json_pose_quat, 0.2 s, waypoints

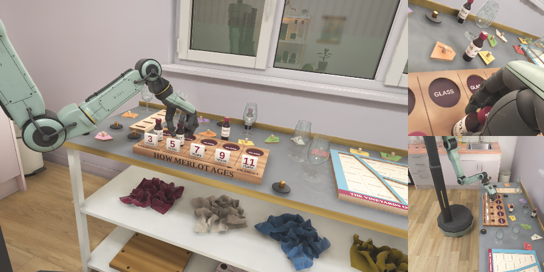R 389 -457 79, 2 1 -100, 35 -94 0, 25, tips 19 32 149, 31 75 150, 8 77 149, -14 52 67. Base. Camera -503 -514 436, 92 -3 -38, 0 -100 8
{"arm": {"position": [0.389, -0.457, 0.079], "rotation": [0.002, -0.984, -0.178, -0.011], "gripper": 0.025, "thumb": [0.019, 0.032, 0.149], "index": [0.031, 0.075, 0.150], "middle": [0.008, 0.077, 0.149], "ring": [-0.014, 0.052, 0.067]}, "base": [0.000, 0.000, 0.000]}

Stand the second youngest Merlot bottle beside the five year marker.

{"arm": {"position": [0.390, -0.457, 0.076], "rotation": [0.001, -0.984, -0.178, -0.012], "gripper": 0.010, "thumb": [0.022, 0.050, 0.144], "index": [0.030, 0.065, 0.147], "middle": [0.007, 0.071, 0.146], "ring": [-0.014, 0.051, 0.067]}}
